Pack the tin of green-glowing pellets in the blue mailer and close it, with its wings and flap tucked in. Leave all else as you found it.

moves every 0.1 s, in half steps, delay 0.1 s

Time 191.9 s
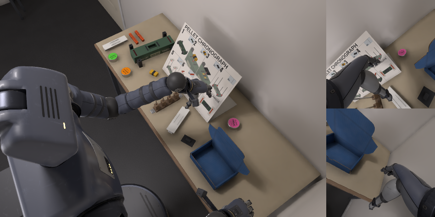C559 R551750287500600500587500550096t515488623i521606624m504606625r487607622l472604602e471731229 L529739400500600500413500450096t515512623i521394624m504394625r487393622l472396602e435725385

hold
R497492503 L500492500e501496511
R496480507 L500480500e505490518
R491460516 L500460500e510482528
R484438524 L500438500e522476528
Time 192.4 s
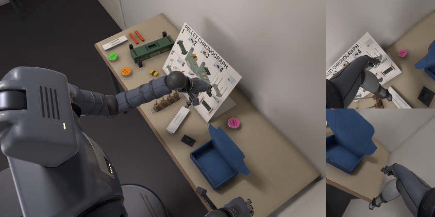C559 R550747288500600500587500550096t515488623i521606624m504606625r487607622l472604602e472732230 L529736400500600500413500450096t515512623i521394624m504394625r487393622l472396602e436724387

R479424531 L499422502
R481416534 L500412500
R481416534 L500412500
R481420532 L500416500
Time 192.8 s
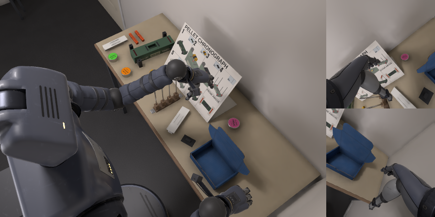C559 R546731295500600500587500550096t515488623i521606624m504606625r487607622l472604602e480732236 L529719400500600500413501450096t515512623i521394624m504394625r487393622l472396602e442719392

R483434526 L500434500
R488454517 L500454500
R493476508 L500476500
R497490503 L501490498
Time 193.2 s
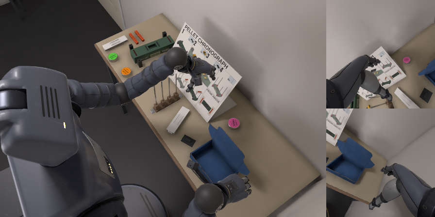C559 R543719300500600500587500550096t515488623i521606624m504606625r487607622l472604602e492731245 L529707401500600500413500450096t515512623i521394624m504394625r487393622l472396602e449713394

hold
L500500500
hold
hold
B500500501
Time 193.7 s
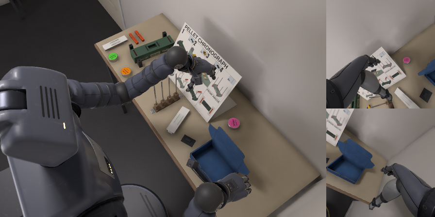C559 R543718300500600500587500550096t515488623i521606624m504606625r487607622l472604602e493731246 L529706400500600500413500450096t515512623i521394624m504394625r487393622l472396602e450713394

B500500506
B500500515
B500500526
R499500504 L497500503 B500500536
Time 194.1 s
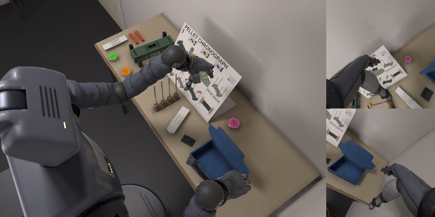C559 R543718303500600500585500552096t515488623i521606624m504606625r487607622l472604602e494731248 L526706403500600500415500447096t515512623i521394624m504394625r487393622l472396602e448713395

B500500545
B500500553
B500500560
B500500566
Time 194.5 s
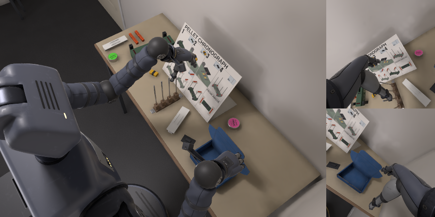C559 R540718320500600500577500564096t515488623i521606624m504606625r487607622l472604602e499731257 L510706417500600500423500436096t515512623i521394624m504394625r487393622l472396602e435713397

L497500501 B500500572
R499500502 B500500576
B500500579
B500500581
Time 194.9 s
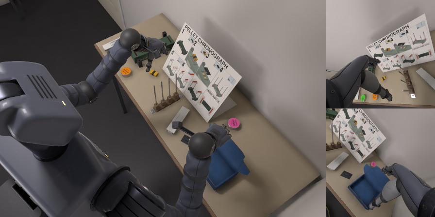C559 R532718345500600500561500579096t515488623i521606624m504606625r487607622l472604602e506731274 L481706433500600500439500421096t515512623i521394624m504394625r487393622l472396602e413713397

B500500582
B500500581
B500500578
B500500575
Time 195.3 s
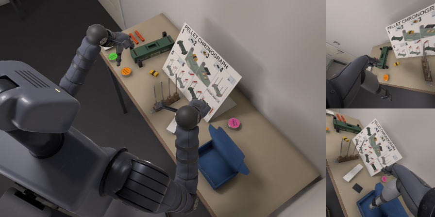C559 R517718370500600500540500591096t515488623i521606624m504606625r487607622l472604602e508731294 L446706442500600500460500408096t515512623i521394624m504394625r487393622l472396602e389713392

B500500570
B500500564
B500500557
B500500550
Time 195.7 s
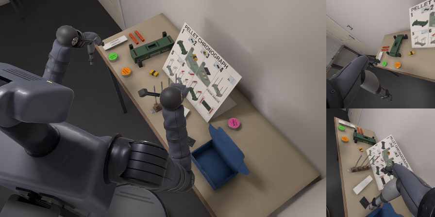C559 R500718387500600500521500598096t515488623i521606624m504606625r487607622l472604602e507731312 L416706444500600500479500402096t515512623i521394624m504394625r487393622l472396602e370713382

B500500541
R501500497 L502498499 B500500531
L504498501 B500500521
R504500499 B500500512
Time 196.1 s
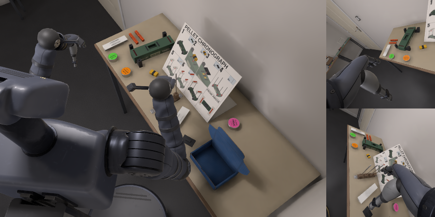C559 R489718395500600500510500600096t515488623i521606624m504606625r487607622l472604602e504731323 L399706442500600500490500400096t515512623i521394624m504394625r487393622l472396602e359713375

R504500499 L504500501 B504500504
B514500500
B529500499
B544500499
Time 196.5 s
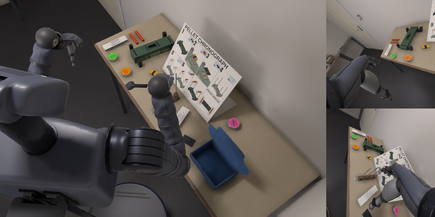C559 R488718398500600501508499600096t515488623i521606624m504606625r487607622l472604602e504731326 L398705444500600501492501400096t515512623i521394624m504394625r487393622l472396602e358713376

B554500499
L500508513 B558500499
B557500499
B551500499
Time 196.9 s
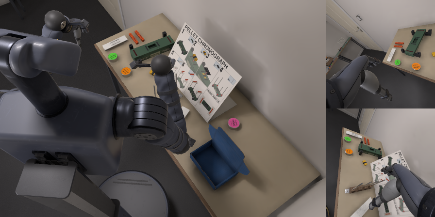C559 R491719423500600500509500600096t515488623i521606624m504606625r487607622l472604602e506731347 L400707470500600500492500400096t515512623i521394624m504394625r487393622l472396602e360713397

B541500500
B528500500
B513500500
B502500495
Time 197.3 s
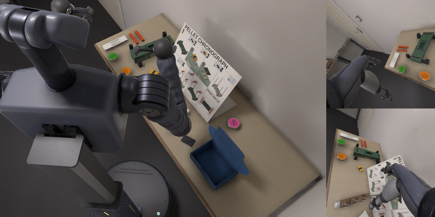C559 R492719439500600500509500600096t515488623i521606624m504606625r487607622l472604602e507731366 L402707486500600500491500400096t515512623i521394624m504394625r487393622l472396602e362713416

B499500487
B499500476
R504500499 L504500501 B500500465
B500500455
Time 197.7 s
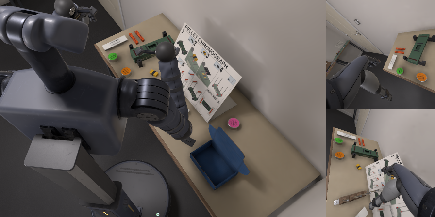C559 R496718434500600500514500599096t515488623i521606624m504606625r487607622l472604602e508731363 L409706484500600501487501401096t515512623i521394624m504394625r487393622l472396602e364713418

B500500447
L502498499 B500500440
L502496495 B500500433
B500500427
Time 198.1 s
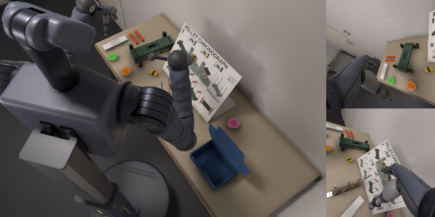C559 R512718422500600500530500596096t515488623i521606624m504606625r487607622l472604602e511731351 L434706487500600500470500404096t515512623i521394624m504394625r487393622l472396602e378713427

R502500499 B500500423
B500500421
B500500419
B500500419
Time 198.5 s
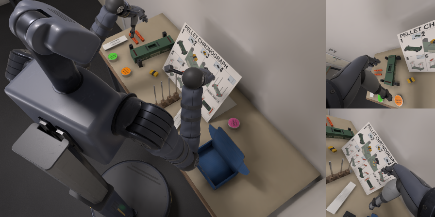C559 R529718400500600500551500586096t515488623i521606624m504606625r487607622l472604602e512731331 L468706481500600500449500414096t515512623i521394624m504394625r487393622l472396602e399713436

B500500420
B500500423
R500500500 L500500500 B500500428
B500500433
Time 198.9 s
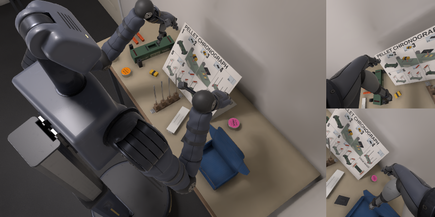C559 R541718374500600500570500572096t515488623i521606624m504606625r487607622l472604602e508731311 L500706467500600500431500428096t515512623i521394624m504394625r487393622l472396602e423713440

B500500440
L497500501 B500500447
B500500456
R499500502 B500500465
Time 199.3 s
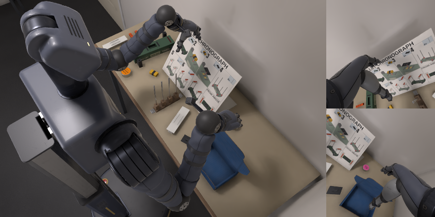C559 R545718354500600500581500559096t515488623i521606624m504606625r487607622l472604602e502731297 L522706453500600500419500441096t515512623i521394624m504394625r487393622l472396602e442713439

R498500504 B500500476
L497500503 B500500486
R499498504
L497500503
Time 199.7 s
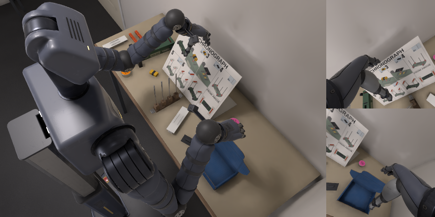C559 R546718346500600500585500553096t515488623i521606624m504606625r487607622l472604602e498731291 L529706446500600500416500446096t515512623i521394624m504394625r487393622l472396602e450713437

hold
hold
hold
R504496495502500501500t500502501i500498501m500498500r500498500l500498501 L487506506t500498501i500502501m500502500r500503500l500502501
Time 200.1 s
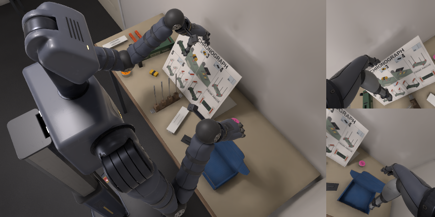C559 R546718347500600500585500553096t515488623i521606624m504606625r487607622l472604602e498731291 L528706447500600500416500446096t515512623i521394624m504394625r487393622l472396602e450713437

R507494492504500501500t500510501i500490501m500489500r500489500l500492504 L470512517t500490501i500510501m500511500r500511500l500508504
R507492492504500501500t500511501i500489501m500488500r500488500l500492504 L447522529500498500500t500489501i500511501m500512500r500512500l500508504
R507494492503500503500t500513500i500488500m500488500r500489500 L428532539500496500500t500494500i500505500m500511500r500510500
R513496488503500503500t500503500i500501500m500499500l501495502 L418538544500496500500t500495500i500504500m500505500l501504502
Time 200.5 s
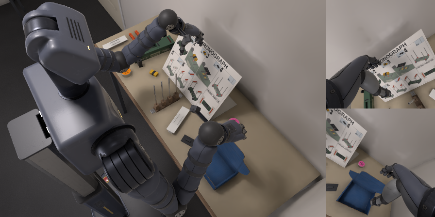C559 R547717346499600502584500554085t515497624i521596626m504597625r488597622l472598606e499731291 L522709450500600500416500446085t515503624i521404626m504403625r488403622l472402606e443715439

R519500484505500504500t500508501i500497500m500498500r500494500l501494503 L415538545500496500500t500496500i500502500m500501500
R524506477507500505500t500504500i500497500m500497500r500497500 L413538545500496500500t500488501i500507501m500502500
R527508474509500505500i500496500m500495500r500497500 L415538545t500497500i500501500m500501500
R529510474509500505500i500496500m500495500 L415538545499496502500t500502500
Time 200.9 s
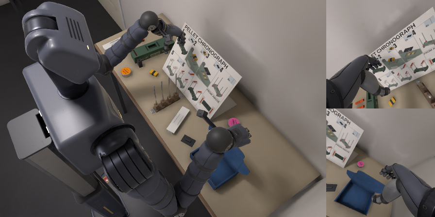C559 R551717342495600507584500554070t515506625i521591626m504591625r488590622l473591609e499731290 L502718461501600500418501443070t515494625i521409626m504408625r488407622l473406607e424721440

R529510474509500503500t500506500i500496500m500498500 L414540547499496502500i500499499
R529514474509502505500t499500500i500498500m500498500r500499500 L414540547500496500500
R529518474509500505500t500499500 L412540547500496500500t500501500
R529520474511500506500 L413540545500496500500
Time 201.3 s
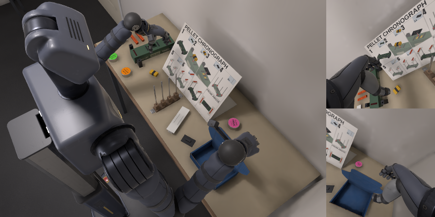C559 R557720337491599513585500553064t515508624i521587626m504588625r488588622l473590609e498731287 L484726471501600500419500441074t515498625i521409625m504409625r488407622l473406607e403723438

R529520474511500506500 L415540545502496501500
R528520476509500505500 L415540545501496503500
R526524476509500505500 L414540547499496502500
R525526477509500505500 L416542548500496500500e445494465
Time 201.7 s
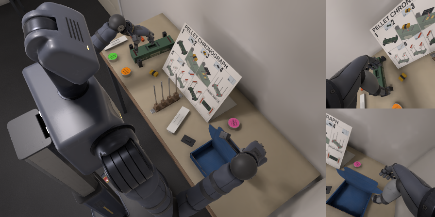C559 R563724331487597521584500554066t515507624i521587626m504587625r488588622l473590609e496731285 L465735481500600500421500439075t515498625i521409625m504409625r488407622l473406607e385721432

R525526479509502505500 L415542545500496500500e452494463
R524528481509502505500 L416542543500496500500
R521530484509500505500 L415542545502496501500
R516532487509500505500 L417542546502496501500
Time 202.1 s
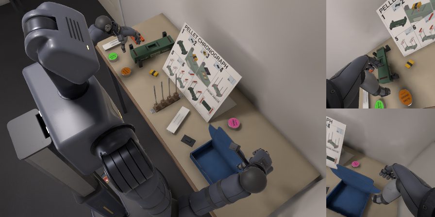C559 R568730327483595527585500553066t515506624i521587626m504587625r488588622l473590609e495731284 L447744491501600500423500437075t515498625i521409625m504409625r488407622l473406607e373720425

R515532488509500505500 L417544546499496502500
R512530492507500505500 L417544546499496502500
R511526493506500502500 L418544544500496500500
R506522496506500502500 L421546541500496500500
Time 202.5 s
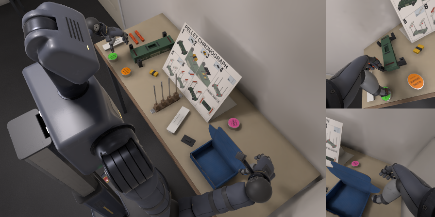C559 R571737325479592533584500554066t515506624i521587626m504587625r488588622l473590609e494731283 L429753501500600500424500435075t515498625i521409625m504409625r488407622l473406608e367717422

R502516501 L426546539502496501500
R499514504503500503500 L447540529
R499512504 L468530516
R500508500 L486516508
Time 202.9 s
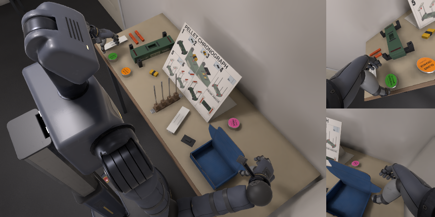C559 R572740326477591535584500554066t515506624i521587626m504587625r488588622l473590609e493731284 L415763508500600500426500433075t515498625i521409625m504409625r488407622l473406608e364715421

L497504501500498500500
hold
hold
L500500500
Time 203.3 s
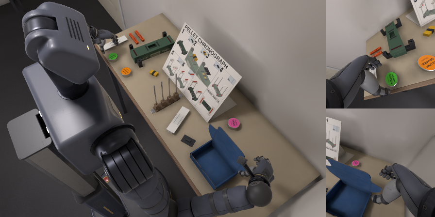C559 R572741325477591535584500554066t515506624i521587626m504587625r488588622l473590609e493731284 L414764508500600500426500433075t515498625i521409625m504409625r488407622l473406608e364715421

hold
L500506500
L501518498
L502534494
L502552494
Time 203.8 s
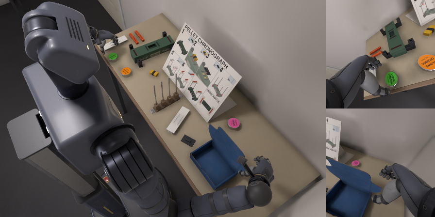C559 R572741325477591535584500554066t515506624i521587626m504587625r488588622l473590609e493731284 L414765509500600500426500433075t515498625i521409625m504409625r488407622l473406608e365716421

L501558496
L501552498
L503540499
L501532498
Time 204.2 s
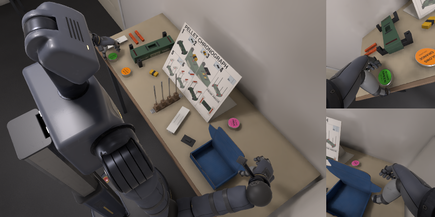C559 R572741325477591535584500554066t515506624i521587626m504587625r488588622l473590609e493731284 L415777508500600500426500433075t515498625i521409625m504409625r488407622l473406607e368718420

R500500500 L501522498
L500508500
hold
hold
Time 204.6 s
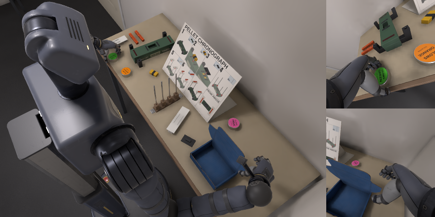C559 R572741325477591535584500554066t515506624i521587626m504587625r488588622l473590609e493731284 L415782507500600500426500433075t515498625i521409625m504409625r488407622l473406608e369719420

hold
L500500500t500497500i500505500m500504500r500504500l500504501
Lt500496500i500506500m500505500r500505500
Lt500496500i500506500m500505500r500505500l500504501
Lt500496500i500506500m500505500r500505500l500507501
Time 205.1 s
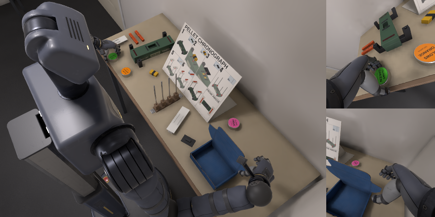C559 R572741326477591535584500554066t515506624i521587626m504587625r488588622l473590609e493731284 L415781507500600500426500433067t515496625i521414625m504412625r488411622l473410609e369719420

Lt500496500i500506500m500505500r500505500
Lt500496500i500505500m500505500r500505500l500505500
Lt500496500i500500501m500505500r500505500l500504500
Lt500496500i500499500m500505500r500505500l500504500
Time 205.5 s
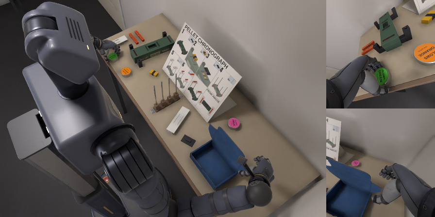C559 R572741326477591535584500554066t515506624i521587626m504587625r488588622l473590609e493731284 L415781507500600500426500433057t515491625i521419625m504418625r488417622l473417609e369719420

Lt500496500m500505500r500505500l500504500
Lt499500500m500501500r500505500l500504500
Lt500492499i500504500m500502499l500502500
Lt501483498i500509500m500504499
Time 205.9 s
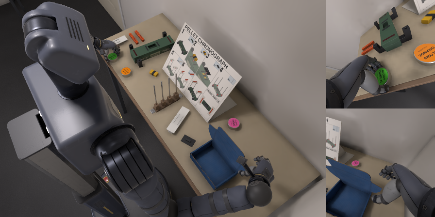C559 R572741326477591535584500554066t515506624i521587626m504587625r488588622l473590609e493731284 L415781507500600500426500433055t515490625i521418625m504421626r488424622l473423609e369719420

L500496500t501478497i500511499m500506499
L500482500m500507499
L500464500500502500500t501479496i499513498m500510498r500503500l500503500e492496499
L501438496500506500500i499514498m500511498
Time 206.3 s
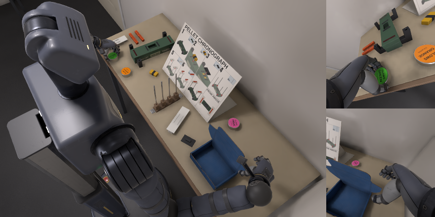C559 R572741326477591535584500554066t515506624i521587626m504587625r488588622l473590609e493731284 L415779507500600500426500433051t515486624i521420625m504420626r488425622l473423609e369719420

L507418492499510502500
L519404484497514503500
L532402476492518505500
L548408469486520510500
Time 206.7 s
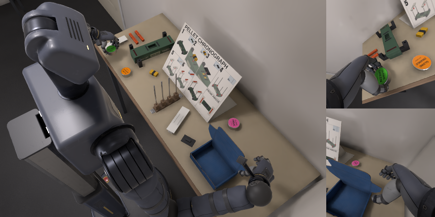C559 R572741326477591535584500554066t515506624i521587626m504587625r488588622l473590609e493732284 L418762505499600499421498439050t515486624i521421625m503421626r488428622l473426609e364715421

L560416465481520512500
L571426458476518513500
L577434454474518514500
L579440448474520514500
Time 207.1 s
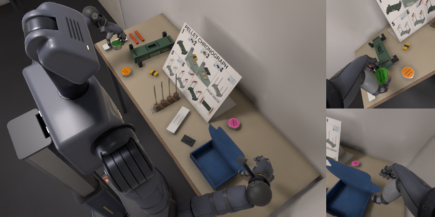C559 R572741326477591535584500554066t515506624i521587626m504587625r488588622l473590609e493732284 L430745496488598485414483452050t515486624i521421625m503421626r488428622l473426609e363708433

L577446443476520513500
L575454436480518508500
L571460428484518503500
L567464418489518496500
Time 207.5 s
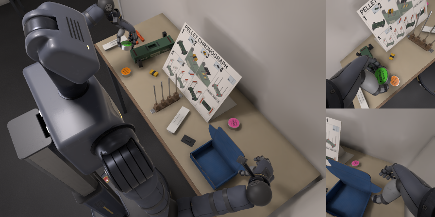C559 R572741326477591535584500554066t515506624i521587626m504587625r488588622l473590609e493732284 L446734483477593472410469469050t515486624i521421625m503421626r488428622l473426609e370702447

L562468412494518493500e530514507
L561472410496516492500
L559476411499516491500t500478497i500513498
L559480409499518491500
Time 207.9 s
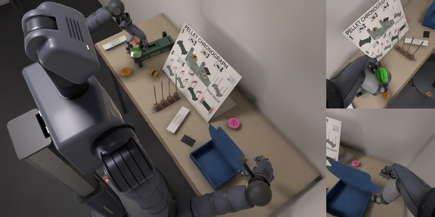C559 R572741326477591535584500554066t515506624i521587626m504587625r488588622l473590609e493731284 L459727464477593472406472482050t515486624i521421625m503421626r488428622l473426609e377703450

L557482408499518491500
L558486406502516490500e548528498
L556488406502516488500e553532494
L557490404502518488500e558532492
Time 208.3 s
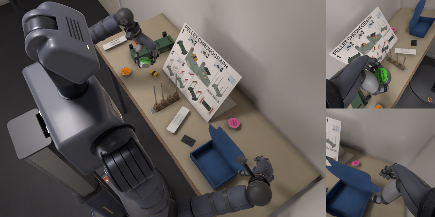C559 R572741326477591535584500554066t515506624i521587626m504587625r488588622l473590609e493731284 L472724444480595476403478494050t515486624i521421625m503421626r488428622l473426609e385707451

L555494403503518491500e564532489
L555498403503516491500e568532484
L554500405504516489500e572534480
L554500405504518489500e574532474
